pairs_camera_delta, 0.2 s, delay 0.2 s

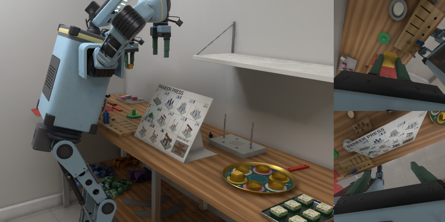R -28 -256 1604, -1 97 26, 42 24 -87, 110. L -218 -270 2100, -1 96 27, -64 20 -74, 33. Base. Camera 603, 2 -97 -25

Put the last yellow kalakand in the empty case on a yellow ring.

L: position x=+0 y=+0 z=+0 grip=-1 | base forward=+1 left=-9 turn_left=-0.3
